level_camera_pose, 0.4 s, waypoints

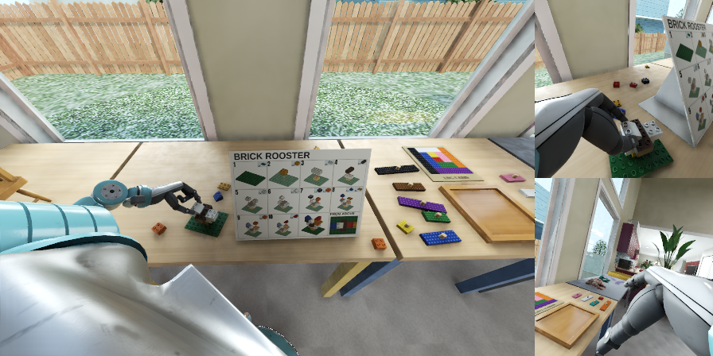R 601 271 76, 41 71 58, 87 -50 1, 96, tips 15 -12 123, 21 106 124, 4 106 125. L -243 497 348, 62 77 -17, -25 0 -97, 15, tips 15 -26 124, 15 -66 125, 7 -45 62. Base. Head 36 46. Camera 584, 0 72 69, 100 0 0
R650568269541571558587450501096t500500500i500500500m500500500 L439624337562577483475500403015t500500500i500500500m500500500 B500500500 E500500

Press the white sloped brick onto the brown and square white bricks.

L439625337562577484475500403000t502480494i503520493
